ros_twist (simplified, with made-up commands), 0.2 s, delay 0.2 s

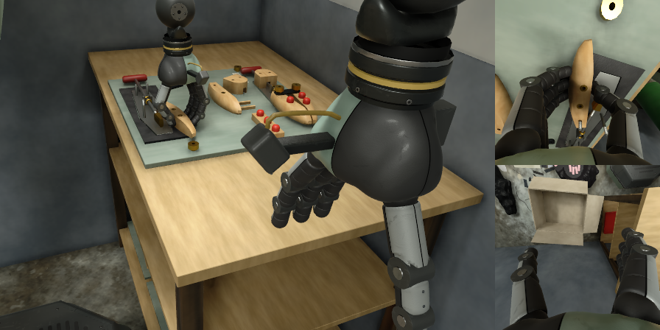R 375 -571 220, 0 0 -100, 0 100 0, 126, tips 0 -75 145, 23 74 147, 0 74 147, -23 74 147. L 431 82 36, 3 -3 -100, -98 -21 -2, 27, tips 0 26 144, 23 -16 146, 0 -19 146, -23 -19 146. Base. Camera 181 -767 467, 38 76 -53, 91 -41 6

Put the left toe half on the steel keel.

right_twist: {linear: {x: 0.000, y: 0.000, z: 0.000}, angular: {x: 0.00, y: 0.00, z: 0.00}}
right_gripper: {position: 0.126}
right_thumb: {thumb_x: 0.000, thumb_y: 0.000, thumb_z: 0.000}
right_index: {index_x: 0.000, index_y: 0.000, index_z: 0.000}
right_middle: {middle_x: 0.000, middle_y: 0.000, middle_z: 0.000}
right_ring: {ring_x: 0.000, ring_y: 0.000, ring_z: 0.000}
left_twist: {linear: {x: 0.003, y: 0.003, z: 0.030}, angular: {x: 0.00, y: 0.00, z: 0.00}}
left_gripper: {position: 0.029}
left_thumb: {thumb_x: 0.000, thumb_y: 0.025, thumb_z: 0.007}
left_index: {index_x: 0.000, index_y: -0.015, index_z: 0.005}
left_middle: {middle_x: 0.000, middle_y: -0.015, middle_z: 0.005}
left_ring: {ring_x: 0.000, ring_y: -0.018, ring_z: 0.005}
cmd_vel: {linear: {x: 0.000, y: 0.000}, angular: {z: 0.00}}
